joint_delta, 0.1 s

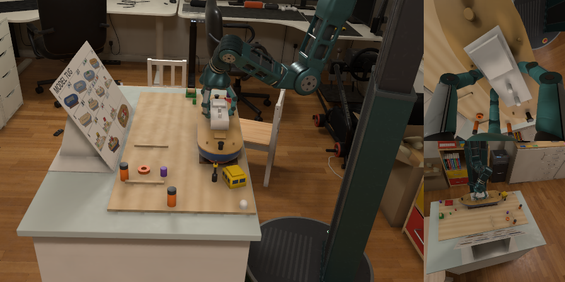R joints -29 7 113 -39 -102 -123, 411 110 115, 0 0 -100, -74 67 0, 60, tips 0 -30 152, 48 28 153, -26 15 153. Torso joints 728. Base. Camera 105 1292 716, 21 -84 -51, -96 -28 6

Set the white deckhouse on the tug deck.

R500498491501508506485t500503499i487492499m503498499 B500500500
